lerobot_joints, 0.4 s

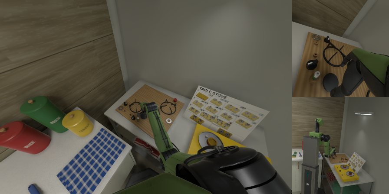R joints 11 -1 94 -68 -2, 553 -144 930, 1 0 -100, 100 3 1, 48, tips 15 4 124, 15 90 126, 6 44 74, -10 40 66. Torso joints 861. Base. Head -18 48. Camera 125 -25 1614, 64 -21 -74, -31 -95 0
{"j1.pos": 11.4, "j2.pos": -1.3, "j3.pos": 94.1, "j4.pos": -68.2, "j5.pos": -2.2, "grip.pos": 50, "thumb_x.pos": 15.0, "thumb_y.pos": 3.7, "thumb_z.pos": 124.1, "index_x.pos": 15.2, "index_y.pos": 90.1, "index_z.pos": 125.6, "middle_x.pos": 6.3, "middle_y.pos": 43.6, "middle_z.pos": 73.9, "ring_x.pos": -10.2, "ring_y.pos": 39.9, "ring_z.pos": 66.0, "t1.pos": 860.8, "forward.pos": 0.0, "left.pos": 0.0, "turn_left.pos": 0.0, "pan.pos": -18.1, "tilt.pos": 48.0}

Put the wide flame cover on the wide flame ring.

{"j1.pos": 10.8, "j2.pos": -1.2, "j3.pos": 91.8, "j4.pos": -65.2, "j5.pos": -1.9, "grip.pos": 50, "thumb_x.pos": 15.1, "thumb_y.pos": 3.6, "thumb_z.pos": 124.1, "index_x.pos": 15.3, "index_y.pos": 90.1, "index_z.pos": 125.6, "middle_x.pos": 6.3, "middle_y.pos": 43.2, "middle_z.pos": 74.0, "ring_x.pos": -10.2, "ring_y.pos": 39.9, "ring_z.pos": 66.1, "t1.pos": 860.7, "forward.pos": 0.0, "left.pos": 0.0, "turn_left.pos": 0.0, "pan.pos": -18.0, "tilt.pos": 48.0}
